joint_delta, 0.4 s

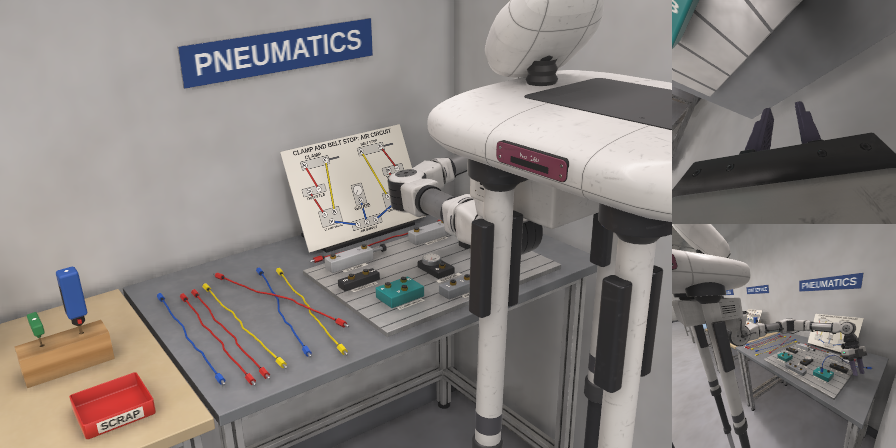R joints 0 85 85 88 81 72 33, 608 -477 106, -21 -40 -89, 88 -47 0, 31. Torso joints 678. Base. Camera -699 938 892, 79 -47 -39, -53 -85 -6

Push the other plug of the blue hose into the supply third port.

R475428477445600309345500 B500500500
